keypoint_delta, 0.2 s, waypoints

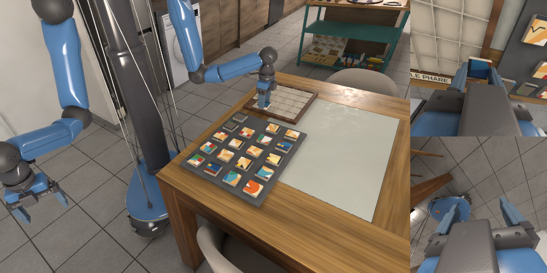R -522 597 421, 0 100 0, -87 0 -49, 94. L 227 632 985, -1 100 -1, -57 -1 -82, 49. Base. Camera 1452, -5 64 77, 100 8 0

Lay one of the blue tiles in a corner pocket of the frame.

L529500557510501513496499491 B500500500
